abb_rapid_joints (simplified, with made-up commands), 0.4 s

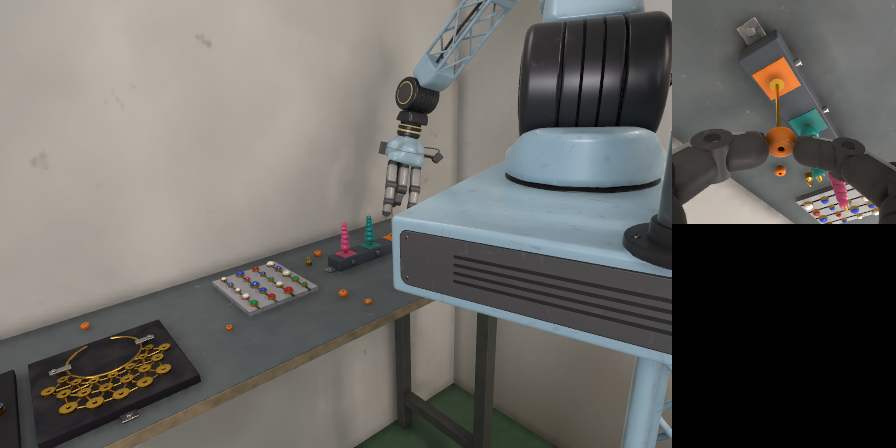R joints 76 52 43 107 -30 37 -152, 567 -384 129, 15 22 -96, -67 74 6, 16, tips 0 -23 158, 30 95 176, 0 16 160, -30 95 176. Torso joints 610. Base. Camera -55 582 457, 62 -72 -31, -77 -63 -7
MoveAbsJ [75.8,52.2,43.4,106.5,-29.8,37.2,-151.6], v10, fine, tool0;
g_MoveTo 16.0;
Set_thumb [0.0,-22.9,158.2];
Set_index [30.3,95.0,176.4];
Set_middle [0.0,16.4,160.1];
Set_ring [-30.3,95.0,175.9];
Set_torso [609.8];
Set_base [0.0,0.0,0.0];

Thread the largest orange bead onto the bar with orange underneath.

MoveAbsJ [74.8,53.7,42.1,106.3,-30.9,35.8,-151.2], v50, fine, tool0;
g_MoveTo 0.0;
Set_thumb [0.0,-18.3,156.0];
Set_index [30.3,95.7,175.8];
Set_middle [0.0,11.1,157.7];
Set_ring [-30.3,94.7,176.0];
Set_base [0.1,0.0,0.0];
